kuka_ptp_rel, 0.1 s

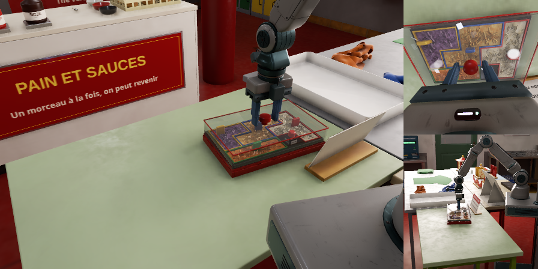R joints 1 41 13 110 -15 30 9, 538 82 89, 0 2 -100, 21 -98 -2, 52. Torso joints 582. Base. Camera -152 379 536, 82 -14 -56, -19 -98 -2

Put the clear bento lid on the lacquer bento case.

PTP_REL {A1 0.14, A2 -0.59, A3 0.18, A4 0.06, A5 0.19, A6 0.52, A7 -0.16}
